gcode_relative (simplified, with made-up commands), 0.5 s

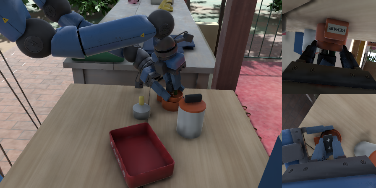R 673 -127 88, 29 20 -94, 59 -81 1, 23. L 677 -128 53, 54 -75 -39, 81 59 0, 65. Base. Camera 465 -805 457, 12 85 -51, 99 -14 1

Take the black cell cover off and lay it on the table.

T1 G91 G1 X-42.6 Y-21.2 Z41.0 A-0.1 B0.1 C2.1 S0.0
T2 G91 G1 X0.0 Y0.0 Z0.0 A0.0 B0.0 C0.0 S54.8
M100 (base) -0.3 0.2 0.0
